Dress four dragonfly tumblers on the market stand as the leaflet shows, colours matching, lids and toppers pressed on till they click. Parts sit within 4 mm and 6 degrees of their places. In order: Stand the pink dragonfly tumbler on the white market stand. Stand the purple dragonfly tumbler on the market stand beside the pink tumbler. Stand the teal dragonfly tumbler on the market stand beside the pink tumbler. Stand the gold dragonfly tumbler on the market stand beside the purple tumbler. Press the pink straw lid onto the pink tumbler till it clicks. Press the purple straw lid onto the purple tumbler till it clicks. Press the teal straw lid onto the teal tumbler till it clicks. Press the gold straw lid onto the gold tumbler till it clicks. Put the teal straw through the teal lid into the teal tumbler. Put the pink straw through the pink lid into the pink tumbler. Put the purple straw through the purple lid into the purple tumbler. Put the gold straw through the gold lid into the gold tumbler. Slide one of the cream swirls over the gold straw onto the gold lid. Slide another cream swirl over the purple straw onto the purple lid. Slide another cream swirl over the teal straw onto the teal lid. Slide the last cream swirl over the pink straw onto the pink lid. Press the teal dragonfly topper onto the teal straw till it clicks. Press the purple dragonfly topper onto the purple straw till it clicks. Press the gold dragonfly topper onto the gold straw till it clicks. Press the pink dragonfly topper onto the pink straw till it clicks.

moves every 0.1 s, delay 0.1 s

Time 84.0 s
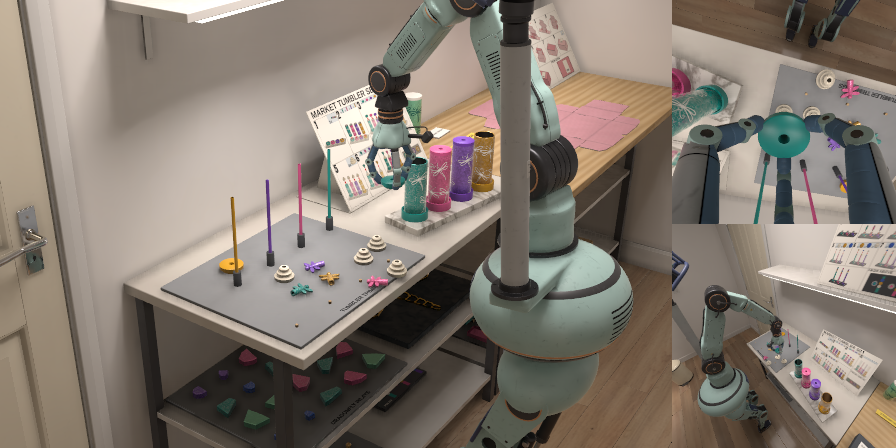C526 R537711751505600497419502441050t500467646i529517646m471517646e575589703

R525480557502517500500
R526482557502517501500
R526487556502517502500
R524494551502515502500
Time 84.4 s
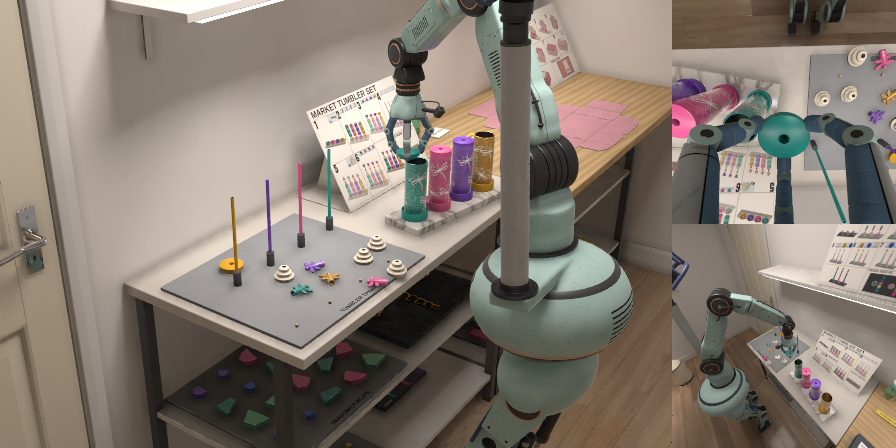C526 R549702776503600498407502464050t500467646i529517646m471517646e579591711

R516504536502510501500
R508511518502505500500
R503510507
R501505502m529482485
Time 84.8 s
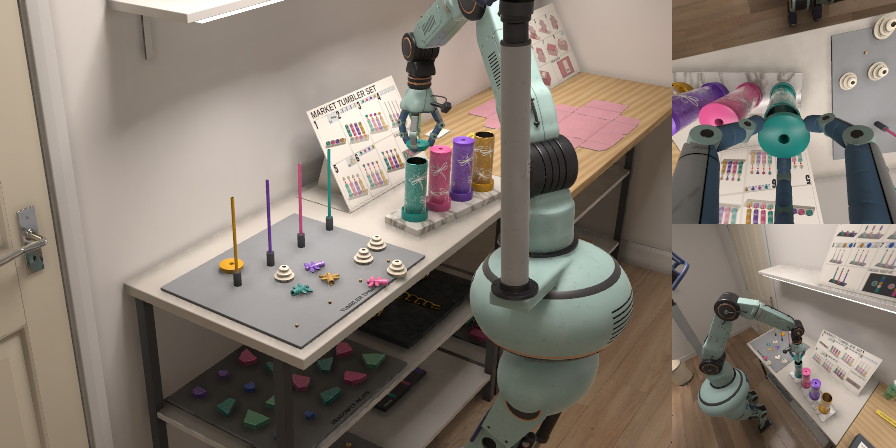C526 R555704789501600499403501477050t500467646i529517646m471517646e581595720

hold
hold
hold
R499506500
R499512501
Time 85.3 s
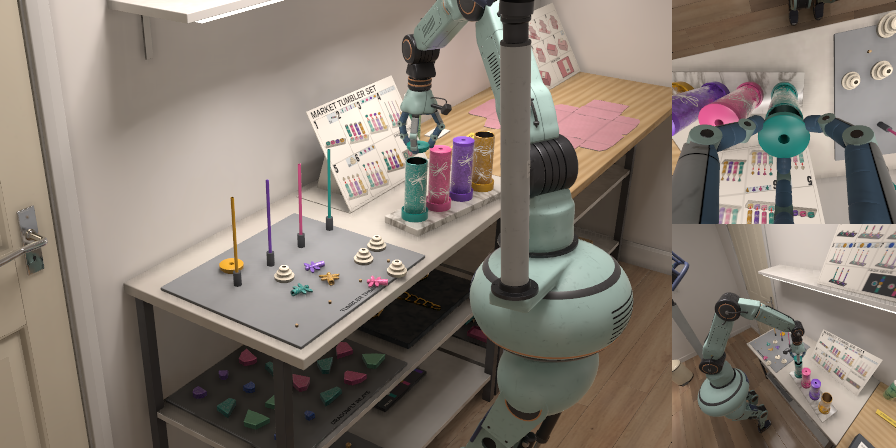C526 R555705789501600500403501477050t500467646i529517646m471516646e581596721

R499514501
R500514501
R500513500
R500512500
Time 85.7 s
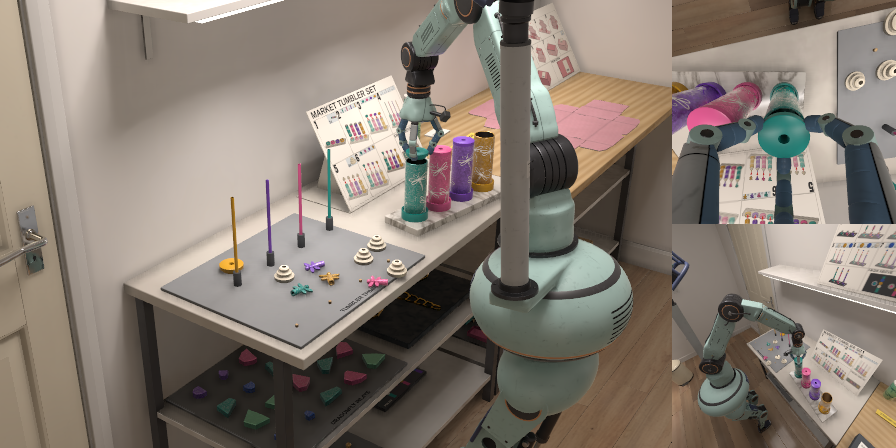C526 R554710790501600499403501477050t500467646i529517646m471516646e580598723

R500512500
R500512500
R500512500
R500515500
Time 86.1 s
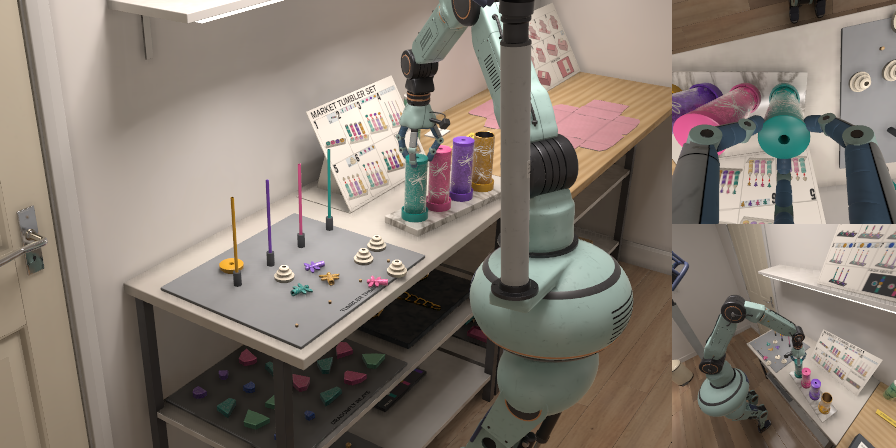C526 R554714790501600500403501477050t500467646i529517645m471516646e579599725

R500515500
R500513500499500500500
R500505500
R500497500
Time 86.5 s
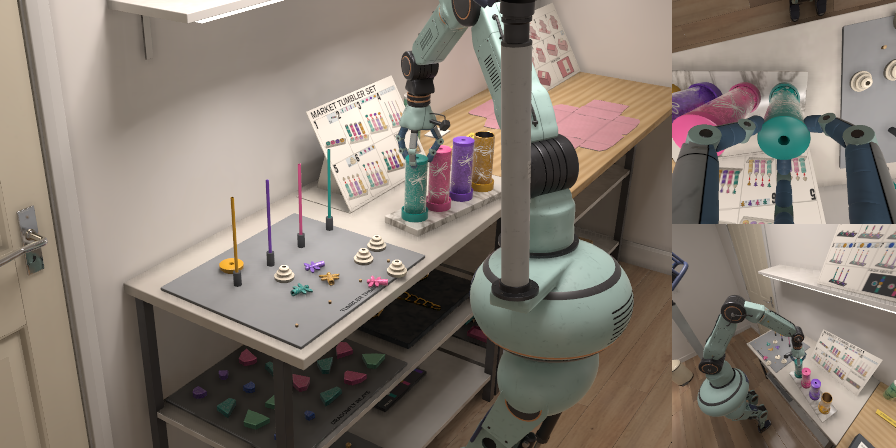C526 R554715790501600500403501477050t500467645i529517645m471516645e579599725

R500489500
R500483500
R500486500
hold
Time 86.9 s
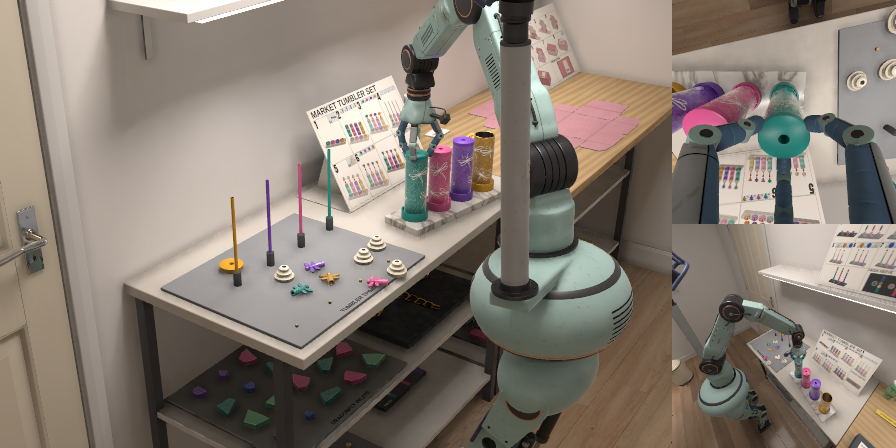C526 R554710790501600500403501477050t500467645i529517645m471516646e580598724

R500498500
hold
R500500500
R500505500
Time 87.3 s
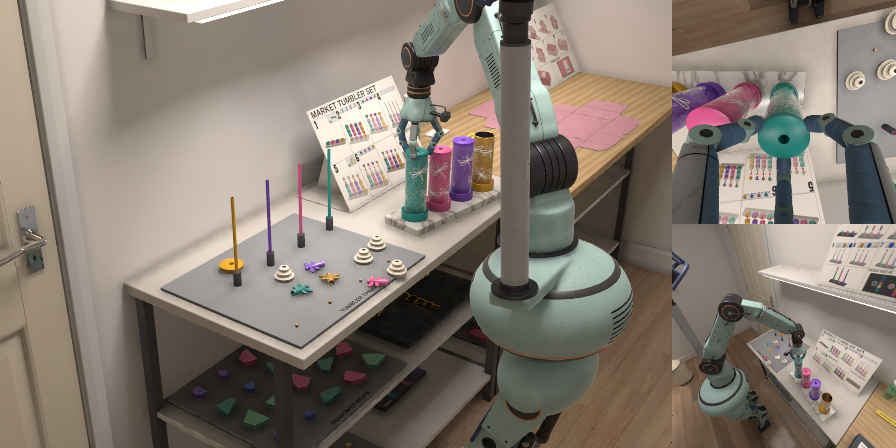C526 R554710789501600500403501477050t500467645i529517645m471516646e580597723

R500510500
R500511500
R500509500i471483486m530483485
hold
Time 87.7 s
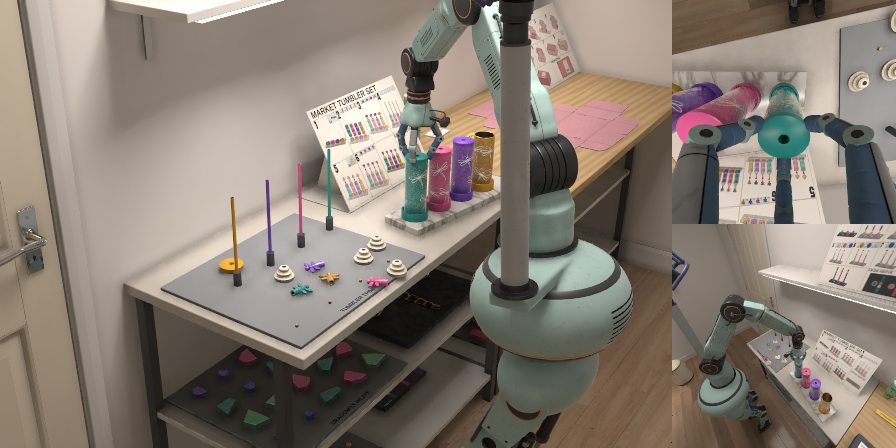C526 R554714790501600500403501477050t500467645i529517645m471516646e579599724

hold
hold
R501500499t500512496i485491494m516491494
Rt500499500i499500500m501500500
R500500500t500498500i502501500m498501500
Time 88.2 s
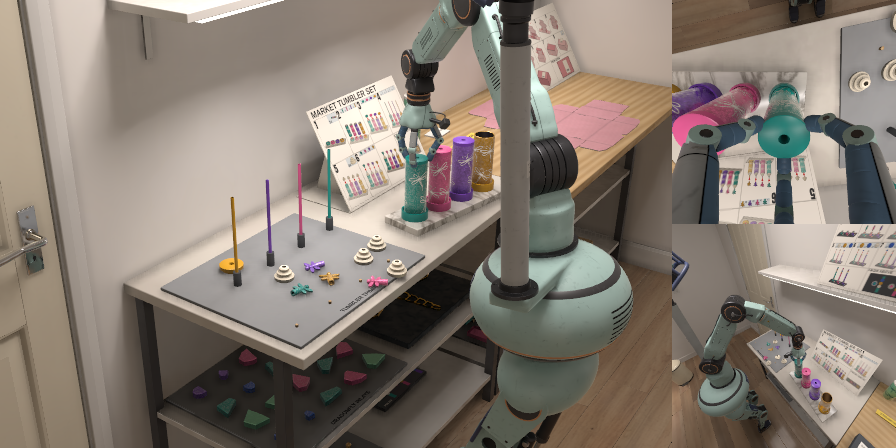C526 R554714790501600500403501477050t500467645i529517645m471517646e579599725

Rt500497500i503502500m497502500
Rt500495500i505503500m495503500
Rt500494501i505503501m495503501
Rt500496501
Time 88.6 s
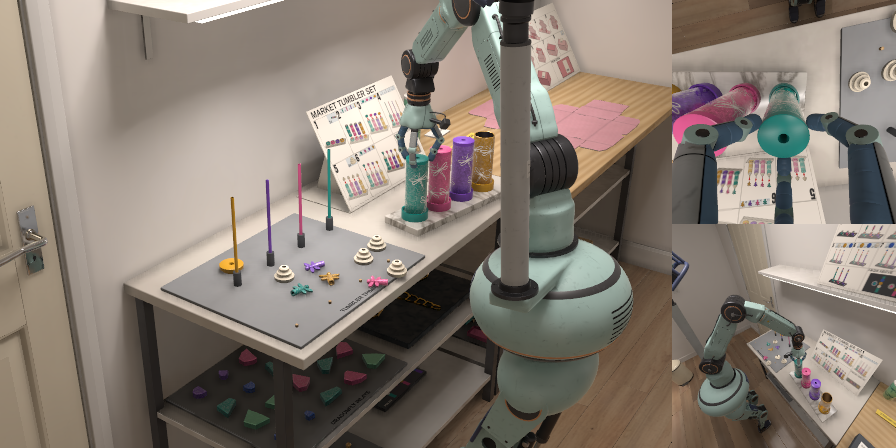C526 R554714790501600500403501477059t500462646i533519646m468519646e579599725

hold
hold
hold
R499488500
R495475498t500498500i502501500m498501500
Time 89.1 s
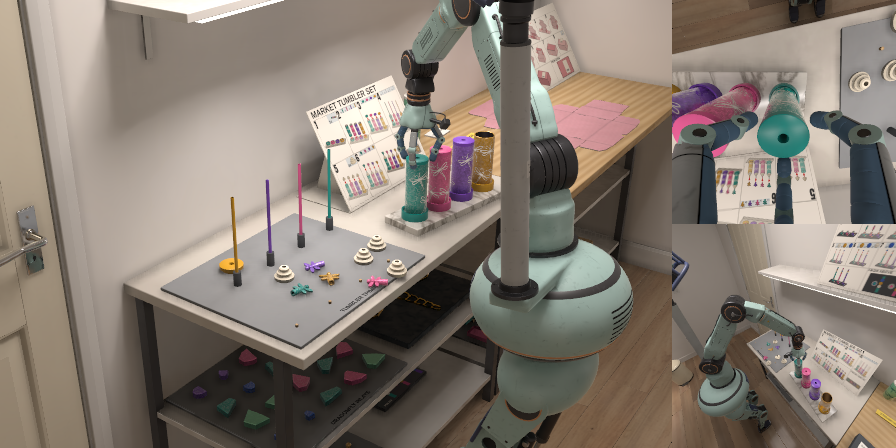C526 R554714789501600500403501477067t500458646i536521647m464521647e579599725

R479469493500497500500
R461470489499495500500
R448475485498494500500
R444481483498493500500
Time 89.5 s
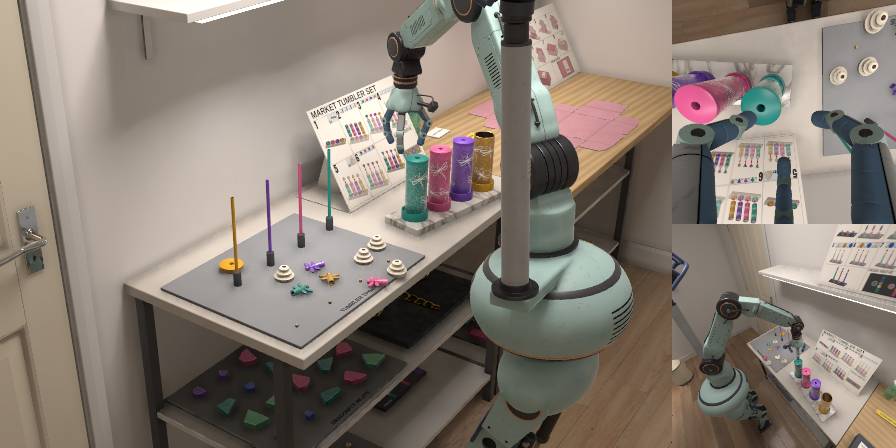C526 R543701786501600499404501472071t500457646i538522647m463522647e578596720

R443486482499492501500
R442489481499492501500
R441491480499493501500
R441493479500493501500
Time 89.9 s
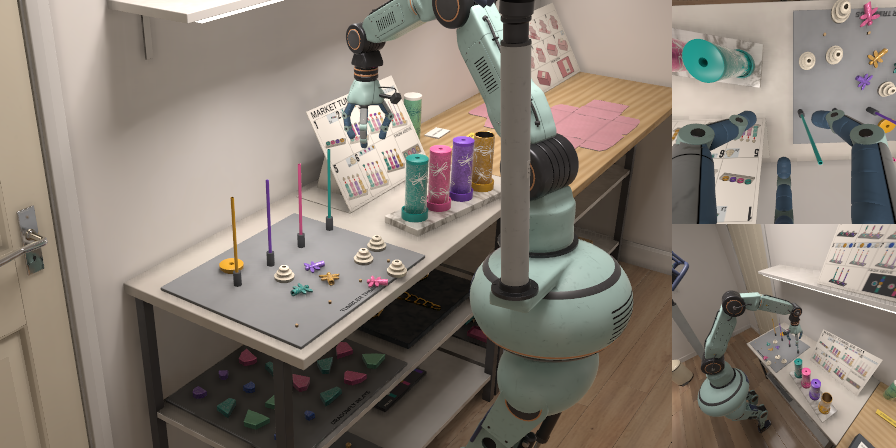C526 R518695778501600498408500461071t500456646i538522647m463522647e568598717

R442496479500493501500
R442498478500493502500
R441501477501494502500
R442505475502495501500
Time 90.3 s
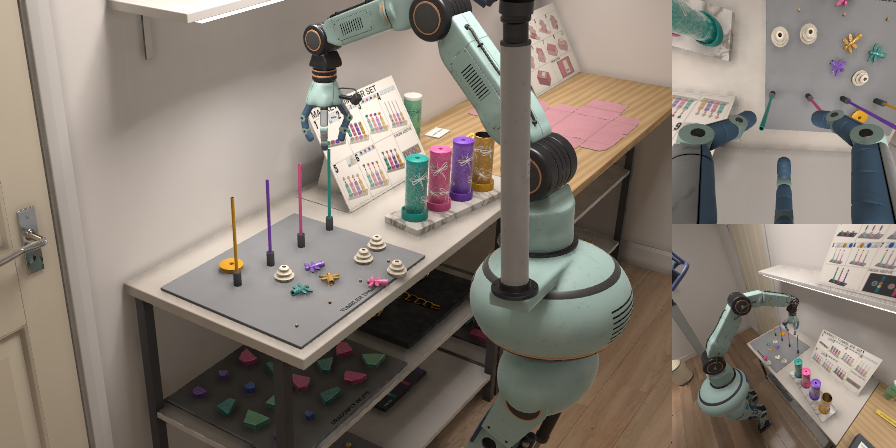C526 R492693768500600498412499452071t500456646i538522647m463522647e556604715

R444510474502496501500
R446514473502498501500
R449520471502502501500
R451525470502505501500
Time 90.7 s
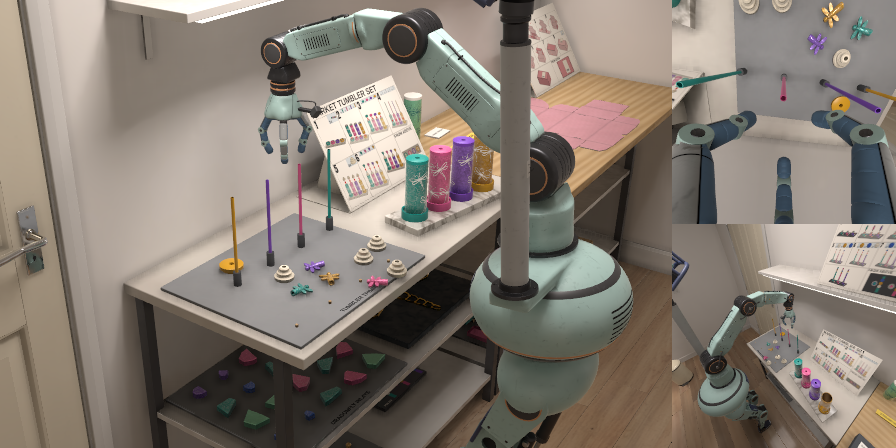C526 R471697758500600501415501448071t500456646i538522647m463522647e542615712

R455530468501508501500
R459535466501510501500
R464539466501509501500
R469542466501507501500
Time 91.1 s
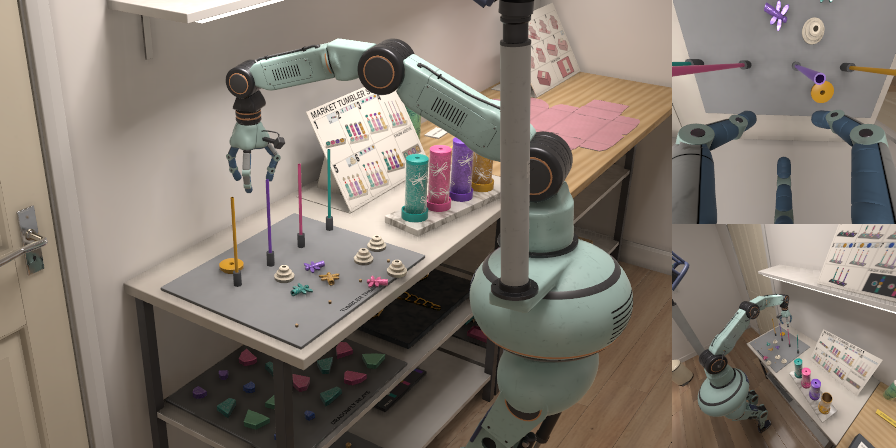C526 R449712743500600503409501459071t500456646i538522647m463522647e529630707

R474546468500501501500
R479549471499495501500
R486552475498494501500
R493550480497496500500
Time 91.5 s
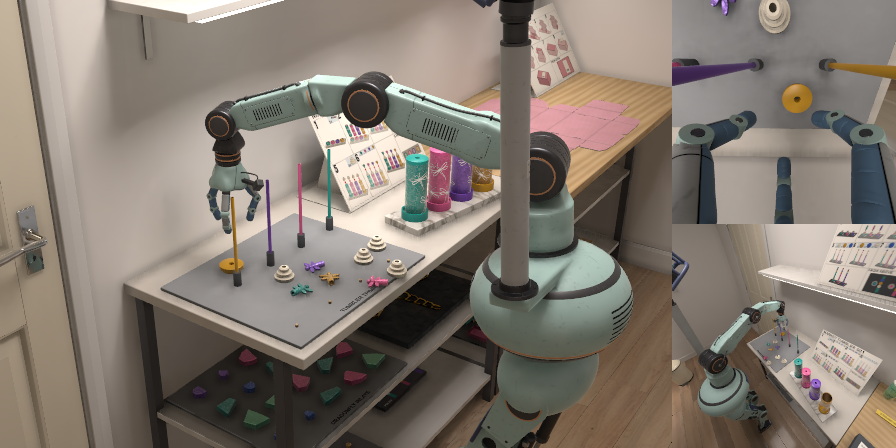C526 R440730731500600503408501460071t500456646i538522647m463522647e520646702

R498539487
R500527494499500500500
R501513498
R500505499
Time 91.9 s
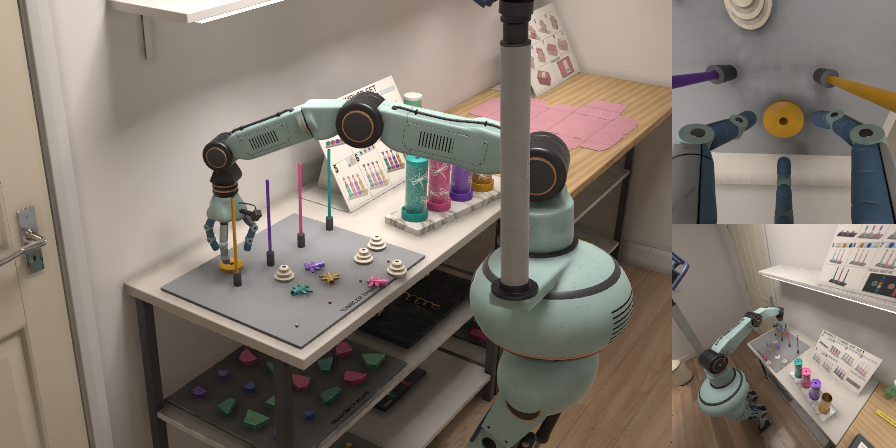C526 R438748724500600500410501457071t500456646i538522647m463522647e517657700

hold
R500500500
R500501501
R501508501
R502516500
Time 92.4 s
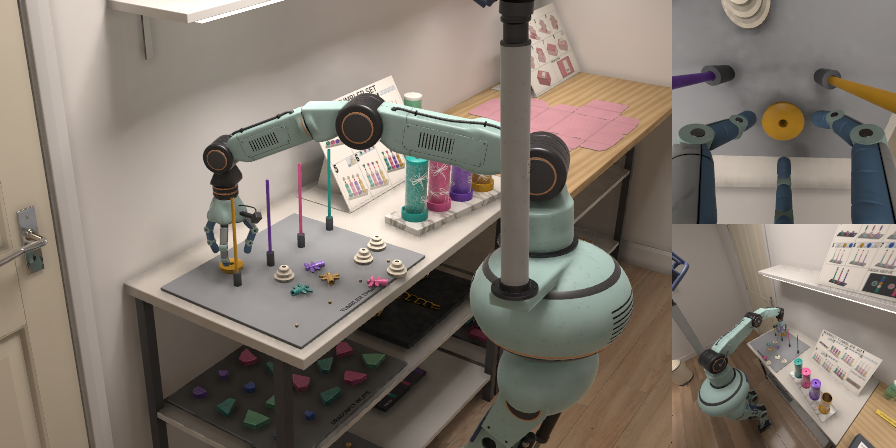C526 R438749724500600500410500457071t500456646i538522647m463522647e517658700

R502519500
R501517500
R500509500
R500503500
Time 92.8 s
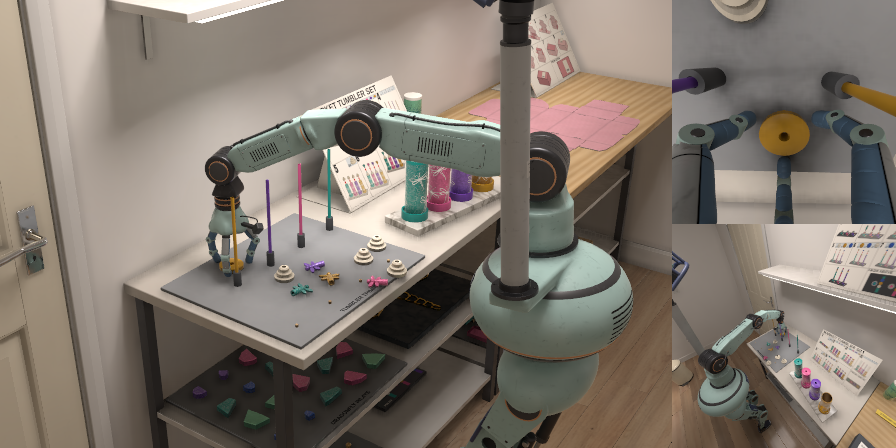C526 R439756724500600500410500457071t500456646i538522647m463522647e516662700

hold
Rt500505500i496497500m505497500
hold
Rt500505500i496498500m505497500
Rt500505500i495498500m505497500
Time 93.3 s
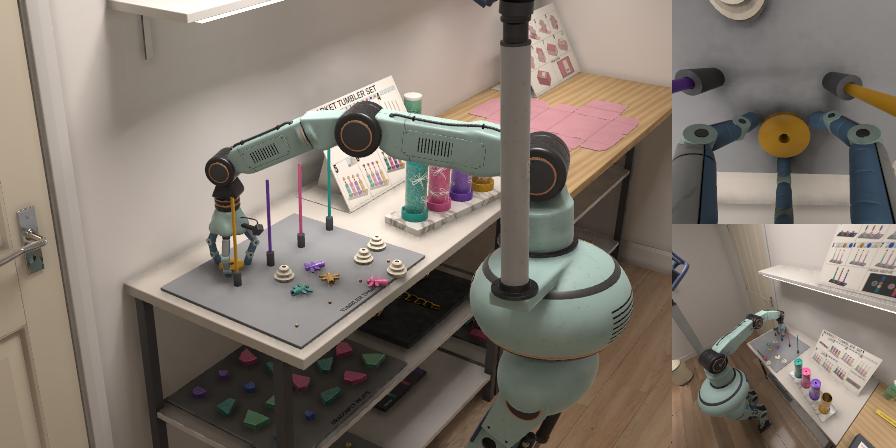C526 R438756724500600500410500457063t500461647i535520647m466519647e516662700

Rt500505500i495498500m505497500
Rt500505500i495497500m505497500
Rt500501500i499499500m502499500
Rt500509497i487493496m513493495
Rt500519493i476486489m524486488
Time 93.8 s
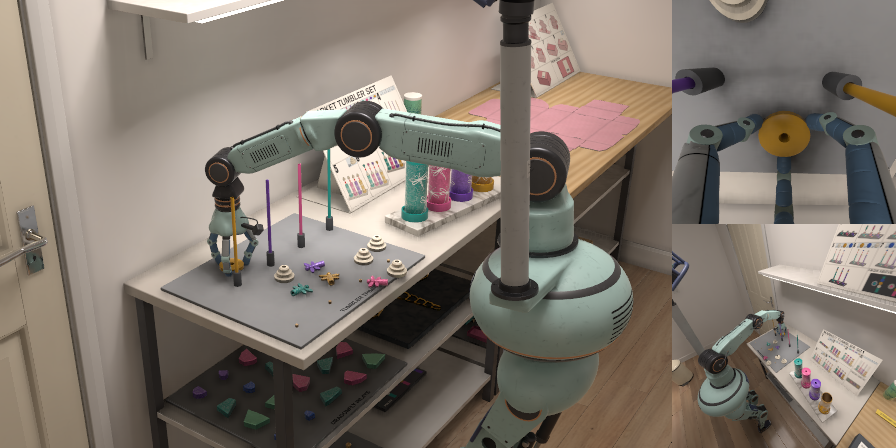C526 R438756724500600500410500457055t500465647i531518647m470517647e516662700

Rt500526490i468482484m532482483
Ri469482484m530483484
Rt500524490
hold
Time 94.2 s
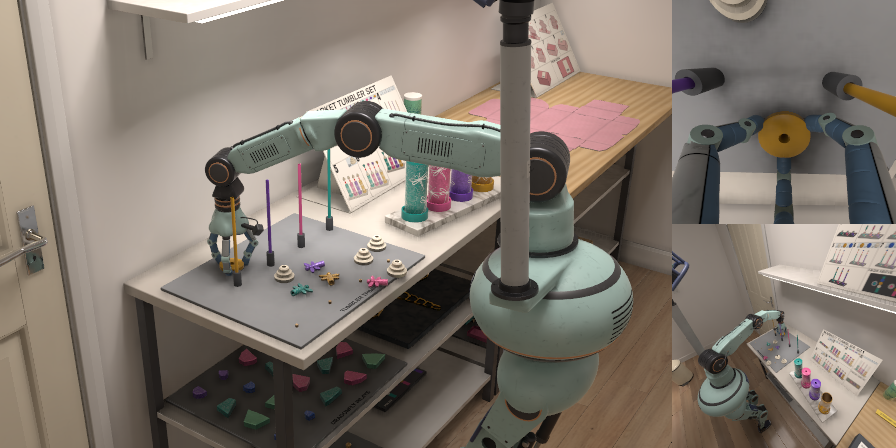C526 R438756724500600500410500457051t500467646i529517646m472516646e516662700

hold
R500487500
R500475502500502500500
R501469514499512501500
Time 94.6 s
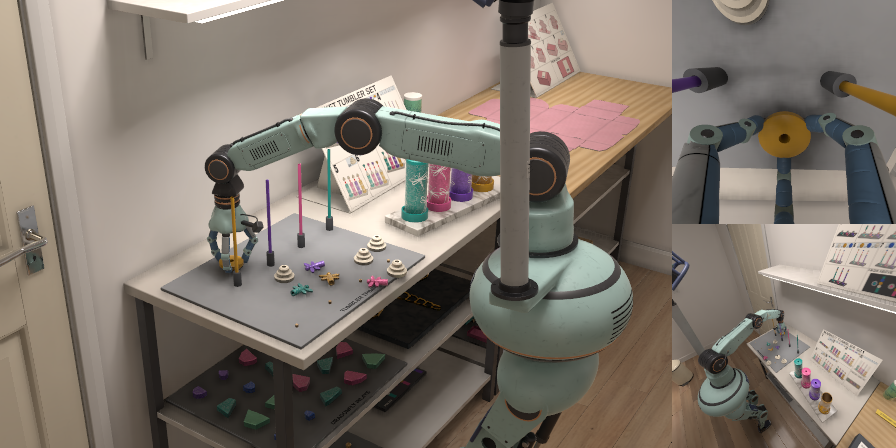C526 R438752724500600500410500457051t500467646i529517646m472517646e516661700

R502472526499522501500
R504477532499529501500
R507483532499532501500
R509484533498533500500
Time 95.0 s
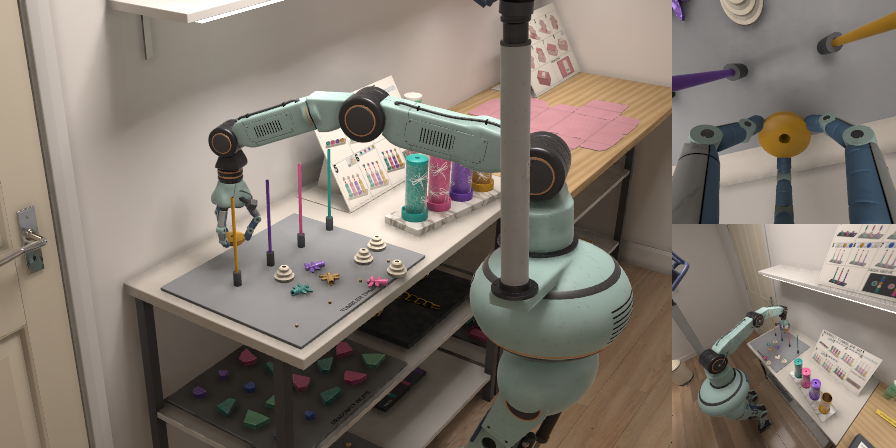C526 R440741735498600499400498490051t500467646i529517646m472517646e519655705

R512484536498533500500
R518484542498530499500
R524482548498525499500
R530481551498513499500
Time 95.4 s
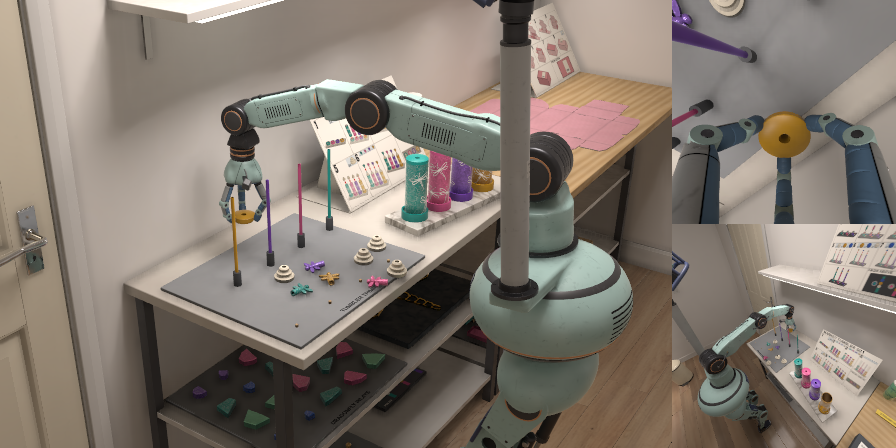C526 R446734752498600497407499536051t500467646i529517646m472517646e523654713

R535481551498501499500
R539483549498491499500
R541483547499486499500
R544484544499484499500
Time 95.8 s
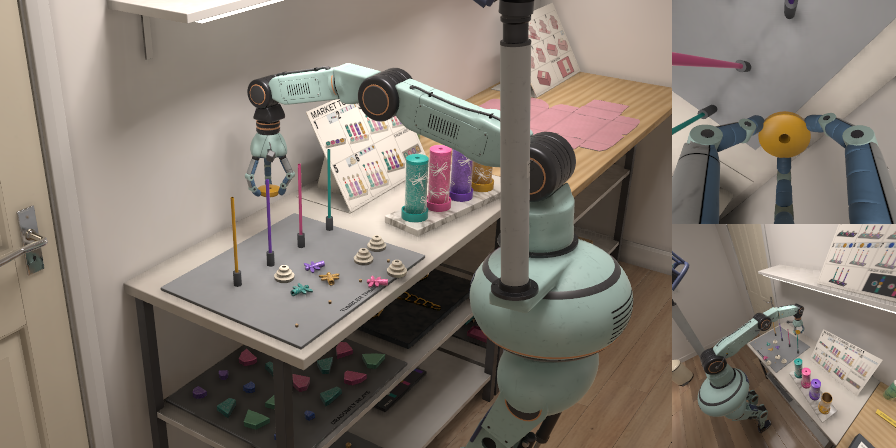C526 R462726774499600494406501535051t500467646i529517646m472517646e530651725

R546485541498485499500
R549484540498488499500
R551485537498492499500
R553485534498497498500
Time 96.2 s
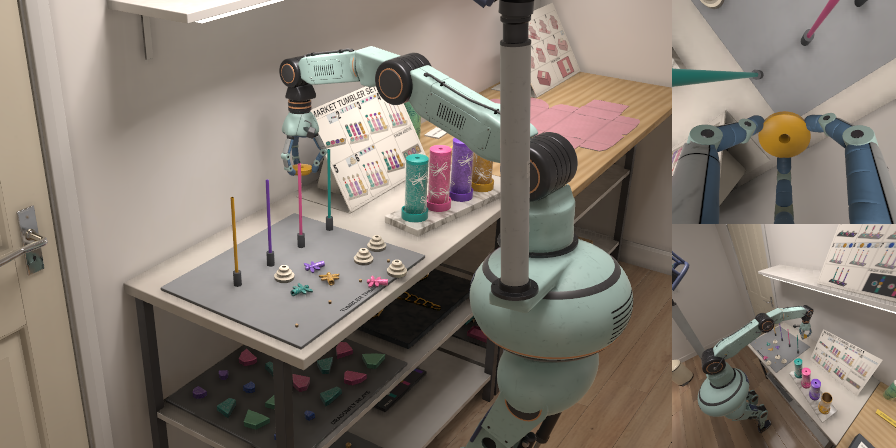C526 R482720792501600491401503516051t500467646i529517646m472517646e540645734

R555486532498501498500
R556487530498503498500
R557486528498505498500
R558487526498508498500
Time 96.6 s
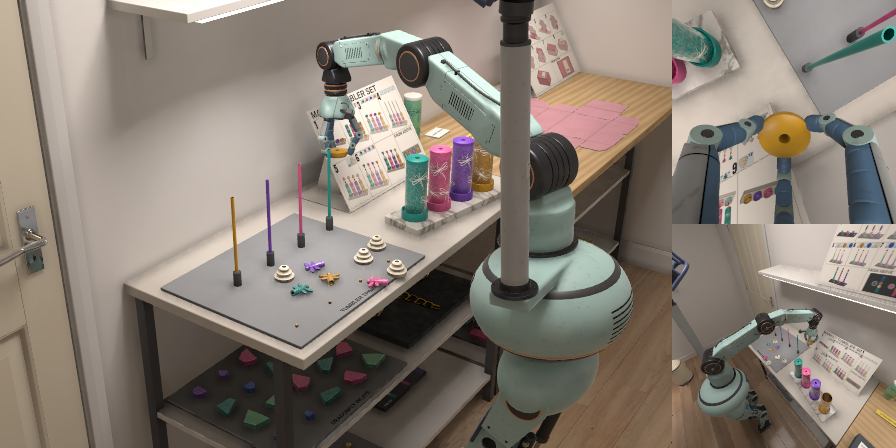C526 R506714805503599488402505517051t500467646i529517646m472517646e552638742

R559487525499510497500
R559487524500511497500
R559488523500511498500
R559488522501512498500
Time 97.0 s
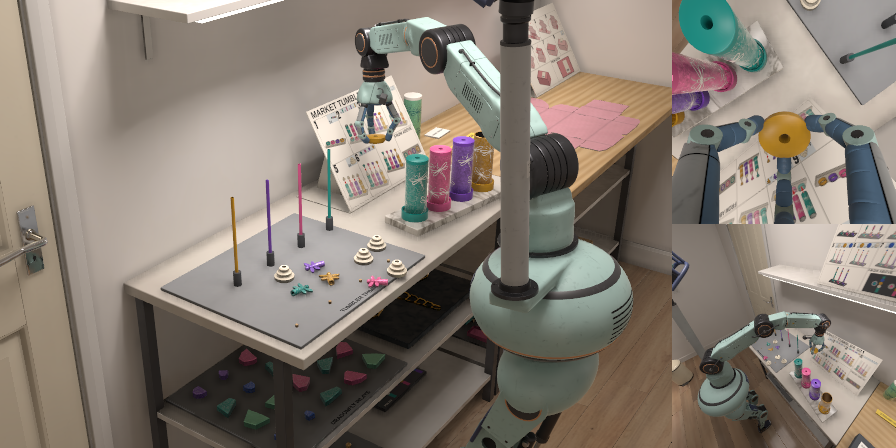C526 R532708816504599486406508532051t500467646i529517646m472517646e565631747

R560489521501513498500
R560489520502513499500
R561489519503513499500
R562490518503514499500
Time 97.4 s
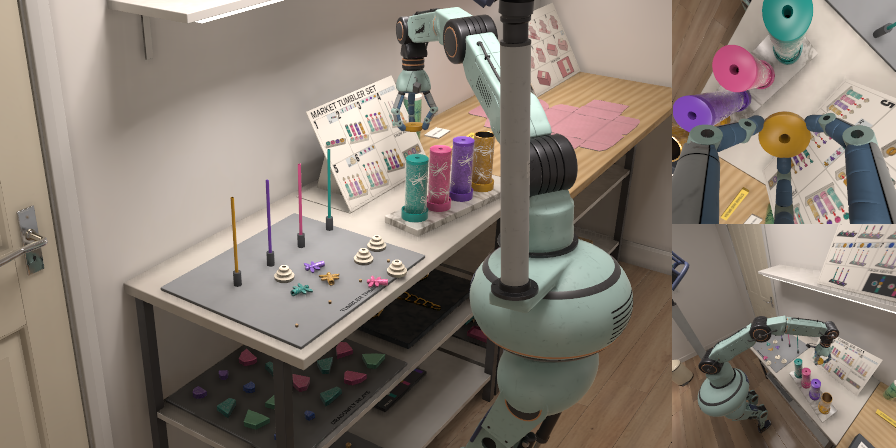C526 R558703825503599488414509549051t500467646i529517646m472517646e578627750

R561491518503515499500
R561494517504515499500
R562496517505514499500
R561500515505514500500
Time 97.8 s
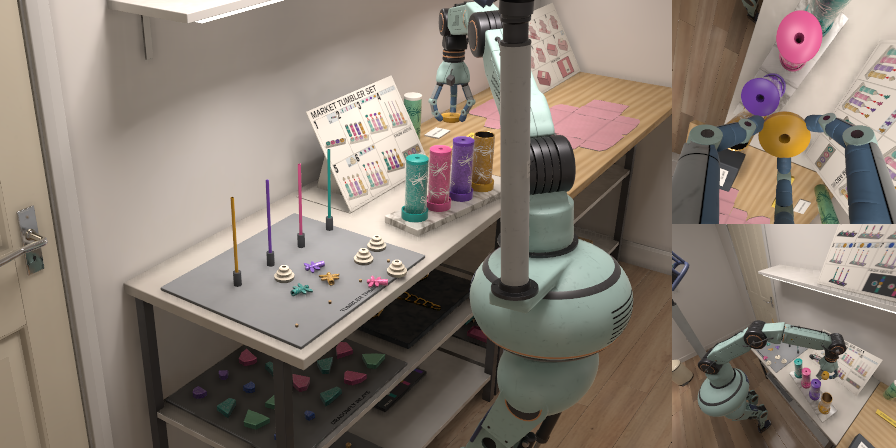C526 R585700833501600492427506568051t500467646i529518646m472517646e591624752

R556505513504513500500
R538510509503509500500
R519513505502505500500
R507510502502502499500
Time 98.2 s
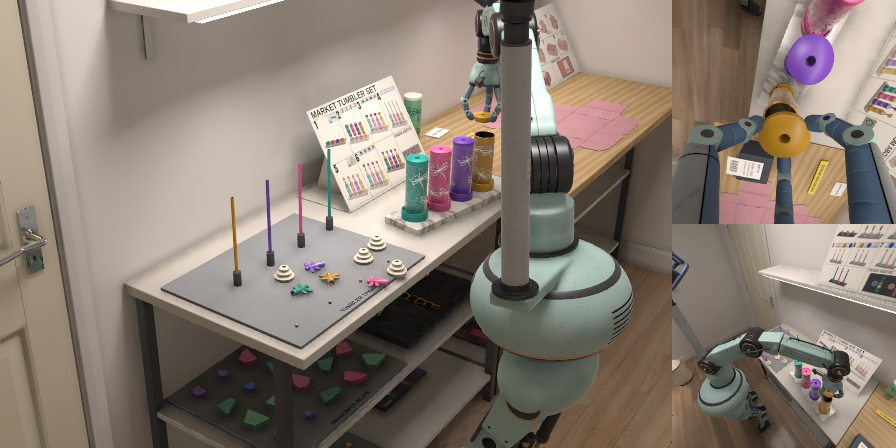C526 R604702837500600497438502578051t500467646i529518646m472517646e602625753

R502505500501501499500
hold
hold
hold
R500506500500500501500
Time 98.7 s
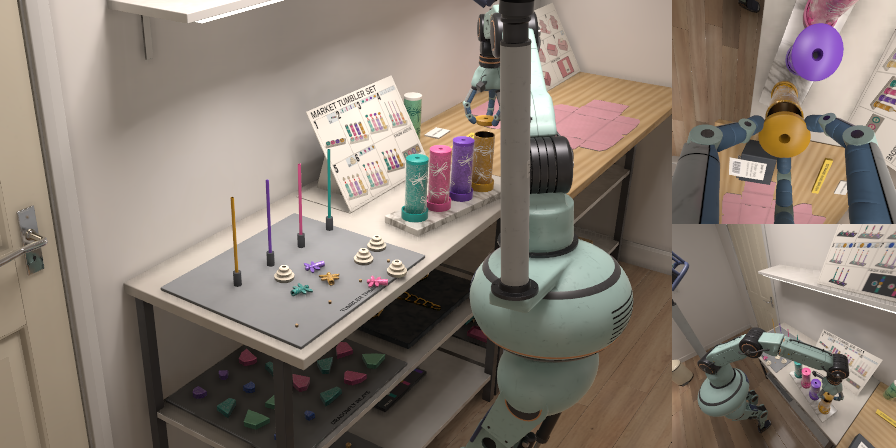C526 R606705838500600499440501580051t500467646i529518646m472517646e603625753

R500513499
R500516499501500501500
R500516499501500501500
R500514500
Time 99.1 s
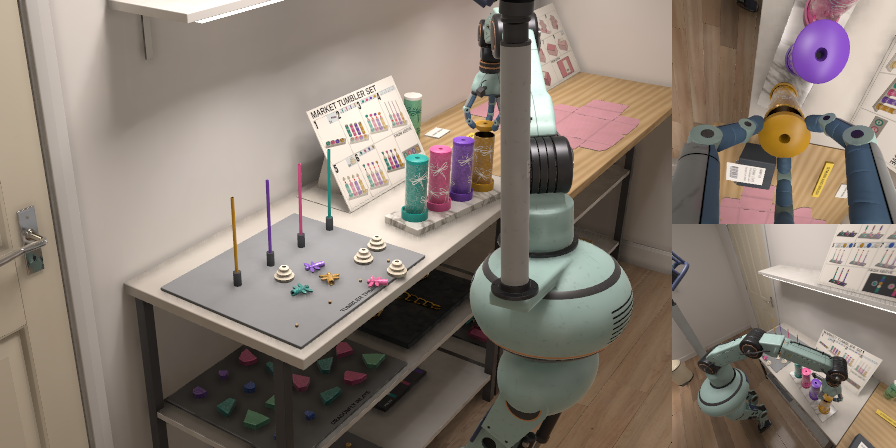C526 R606709838499600499440500580051t500467646i529518646m472517646e603625754

R500512500
R500511500
R500512500
R500514500
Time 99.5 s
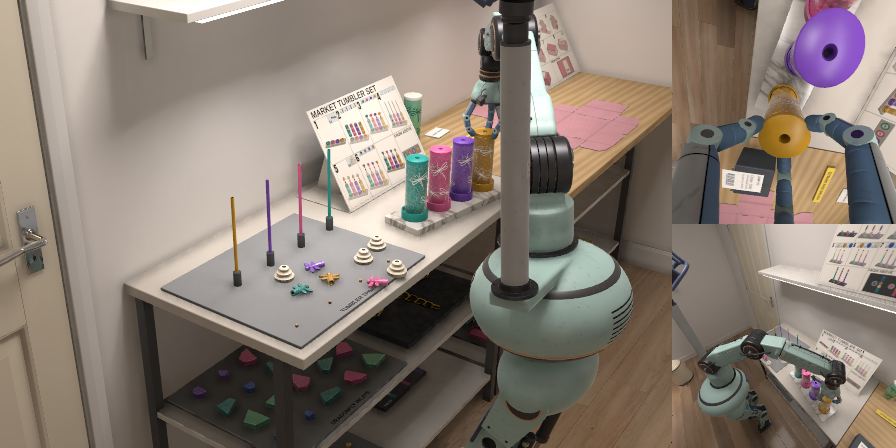C526 R606714838499600500440500580051t500467646i529518646m472517646e603627755

R500517500
R500517500
R500515500
R500507500
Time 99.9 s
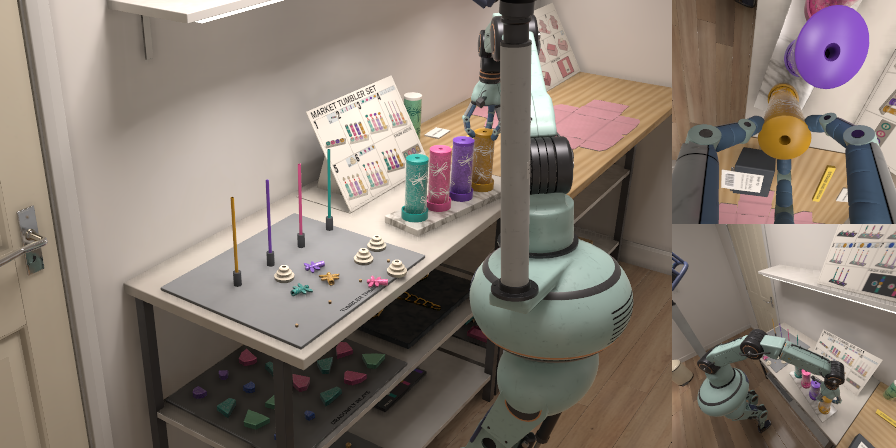C526 R606715837499600501440499580050t500467645i529517645m472517645e603627755

R500499500
R500491501
R500484500
R500486500
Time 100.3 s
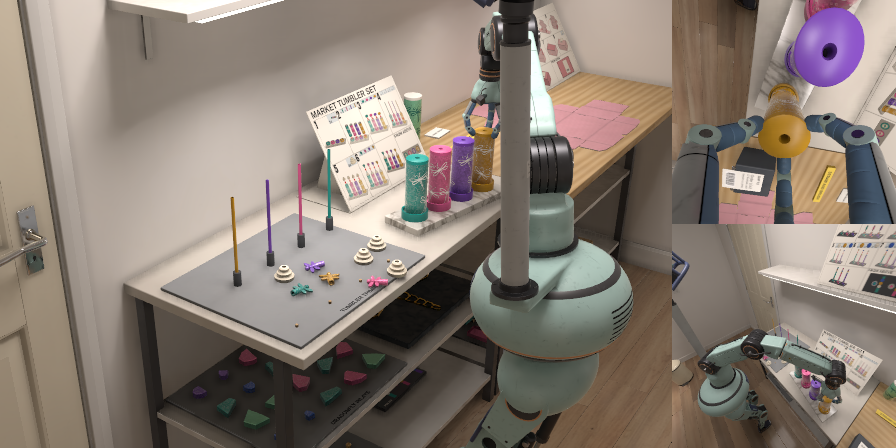C526 R606713838499600499440500580051t500467645i529517646m472516645e603627754

R500494500
R500499500
hold
R500500500
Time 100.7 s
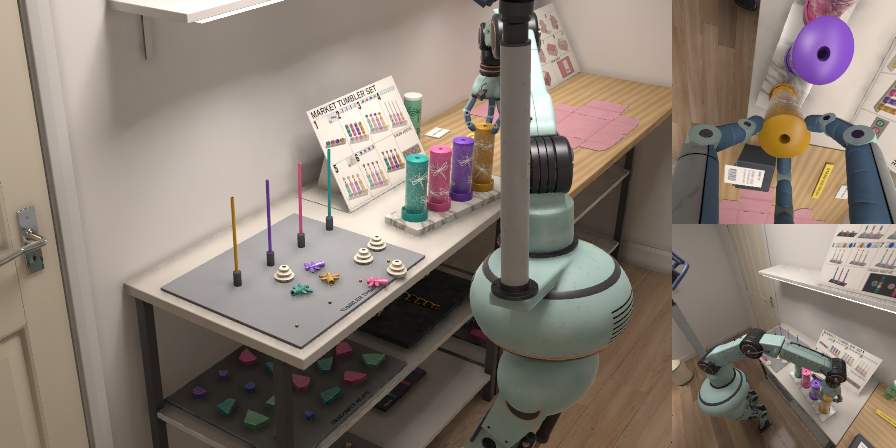C526 R606710838499600499440500580051t500467645i529517646m472516645e603625754

R500505500
R501510500
R501511500
R500509500
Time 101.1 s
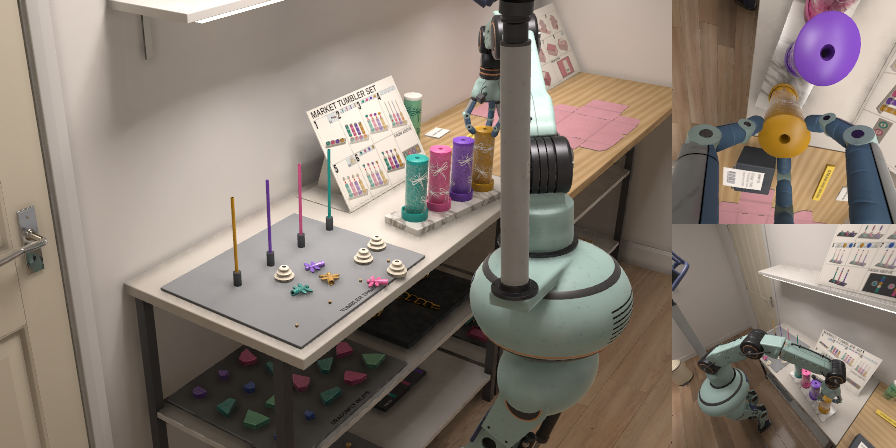C526 R606713838499600499440500580051t500467645i529517646m472516645e603626754

R500504500
R500502500
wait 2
Rt500512497i484491495m516491495
Rt500499500i499500500m501500500
Rt500498500i502501500m498501500
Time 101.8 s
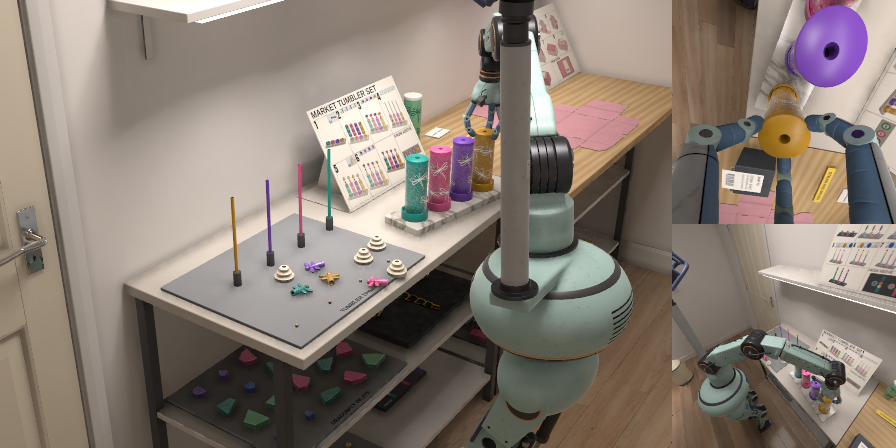C526 R606715838499600500440500580051t500467645i530517646m472516645e603627755

Rt500497500i503502500m497502500
Rt500495500i504502500m494503500
Rt500494500i505503500m494503500
Rt500496501i503502501m496502501
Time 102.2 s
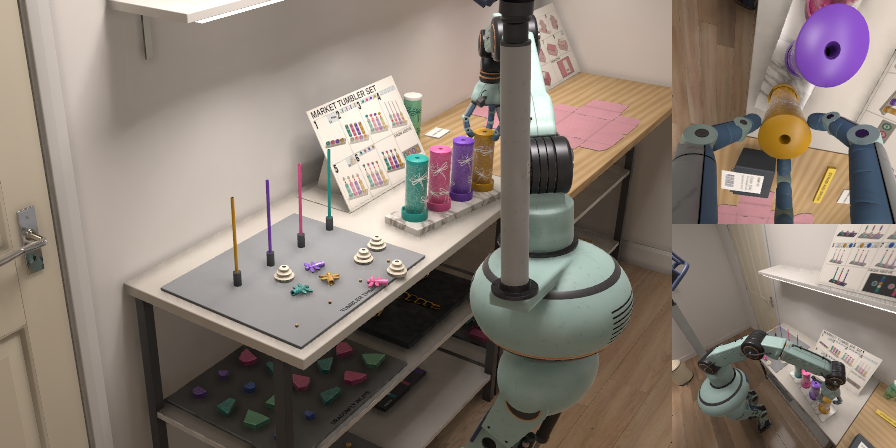C526 R606715838499600499440500580061t500461646i534520646m467519646e603627755

hold
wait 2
R499487499
R495474497499499500500t500506500i495496500m505497500
R479467490498496500500t500512500i489493500m511494500
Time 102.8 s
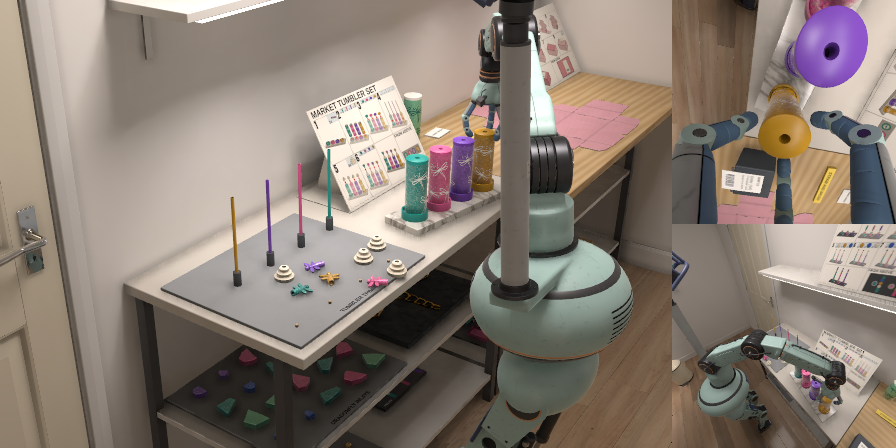C526 R606713838499600499440500580067t500458646i536521647m464520647e603626754

R461469482497492499500t500512500i489494500m511494500
R448474476497490499500t500512500i489494500m511494500
R444480473496489499500t500509500i492495500m508496500
R444485472496489499500t500506498i491494497m509495497
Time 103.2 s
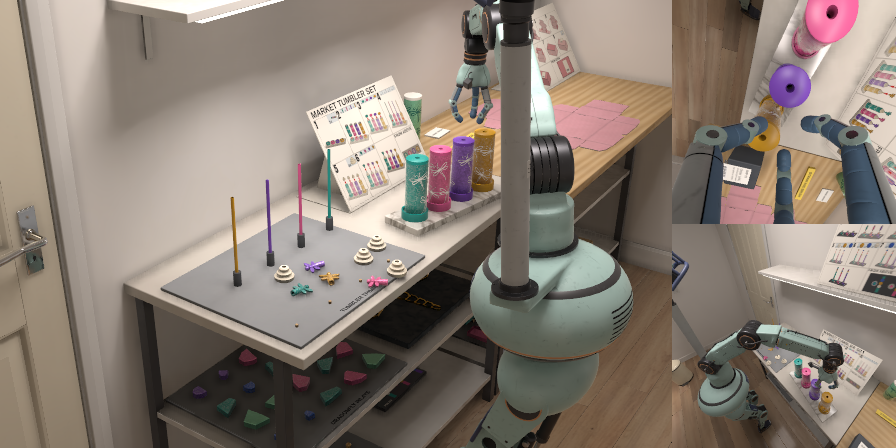C526 R592700831500600496432503573041t500472647i525515647m475514647e596618748

R444488472497488500500t500504500i495497499m504498500
R443489471498488500500t500506498i491495496m508495497
R443490470499488500500t500514494i482490491m517490491
R443491469499488501500t500501500i498499500m503498499
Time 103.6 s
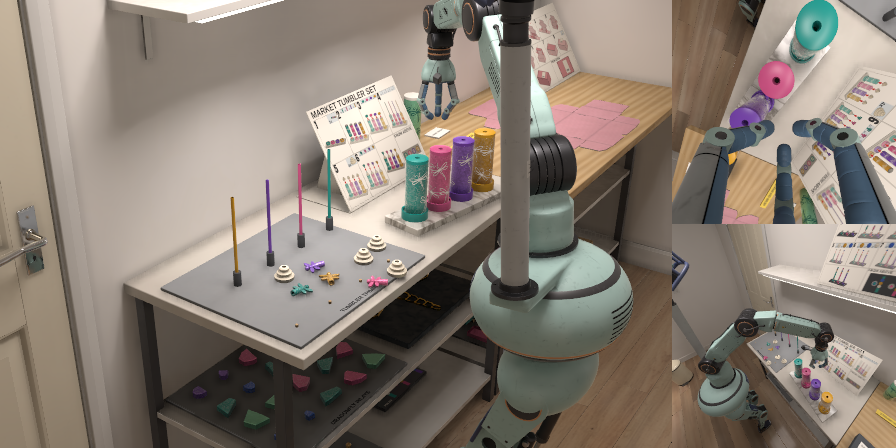C526 R567694818502600492420506560023t500480646i516509645m483510646e585611741

R443492469499487501500t500505498i494497497m507496497
R444493469500487501500t500493504i510506505m491506505
R444494469500487501500i508505504
R444495468501487502500m492505504
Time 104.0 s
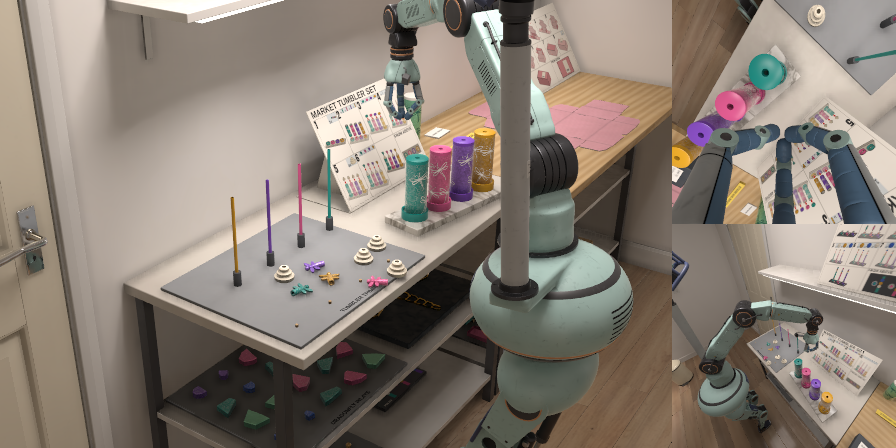C526 R542691805503600493410506544008t500486644i509505642m491505642e575607732

R444496467501487502500
R445498467502487502500
R445501467503487502500
R447506467503487502500
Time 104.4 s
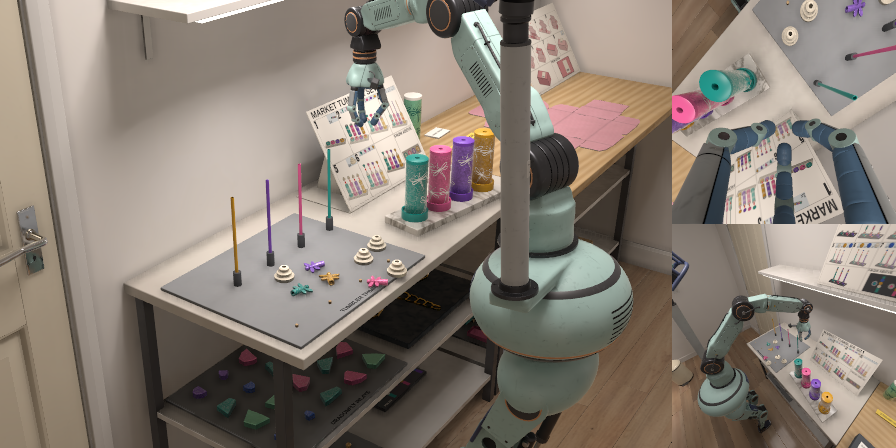C526 R518689791503600496403504526023t500480646i517510646m483510646e565605725

R454512471502488502500
R469517481502492502500
R485519491501496502500
R495513497
